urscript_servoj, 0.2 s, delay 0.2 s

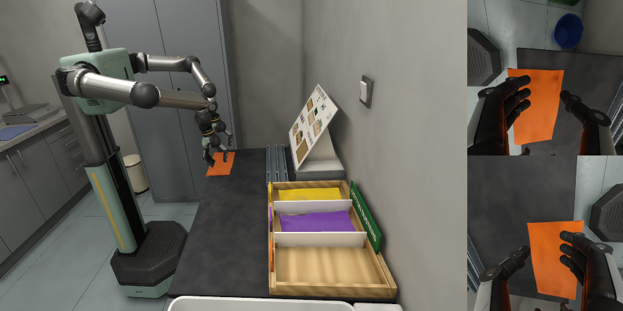R joints 81 19 -107 83 -64 -15 -29, 583 -88 67, 18 0 -98, -98 -2 -18, 48, tips 0 -33 145, 23 32 146, 0 32 147, -23 32 147. L joints 83 21 -109 84 -64 -14 -26, 580 103 66, 18 1 -98, 98 2 18, 48, tips 0 34 145, 23 -32 147, 0 -32 147, -23 -32 147. Torso joints 870. Base. Camera 877 -1228 682, -16 88 -45, 99 13 -11
servoj([1.4214, 0.3389, -1.8640, 1.4427, -1.1255, -0.2646, -0.4990]) # right
rq_move(159) # right
set_thumb([0.000, -0.033, 0.145]) # right
set_index([0.023, 0.032, 0.146]) # right
set_middle([0.000, 0.032, 0.147]) # right
set_ring([-0.023, 0.032, 0.147]) # right
servoj([1.4465, 0.3599, -1.9068, 1.4684, -1.1109, -0.2450, -0.4490]) # left
rq_move(159) # left
set_thumb([0.000, 0.034, 0.145]) # left
set_index([0.023, -0.032, 0.147]) # left
set_middle([0.000, -0.032, 0.147]) # left
set_ring([-0.023, -0.032, 0.147]) # left
set_torso([0.870])
set_base([0.000, 0.000, 0.0000])

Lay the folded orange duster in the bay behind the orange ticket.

servoj([1.3957, 0.4481, -1.9441, 1.8685, -1.0586, -0.7447, -0.2560]) # right
rq_move(157) # right
set_thumb([0.000, -0.035, 0.144]) # right
set_middle([0.000, 0.032, 0.146]) # right
servoj([1.4214, 0.4482, -1.9776, 1.8814, -1.0733, -0.7330, -0.1941]) # left
rq_move(158) # left
set_torso([0.869])
set_base([0.000, 0.000, 0.0002])
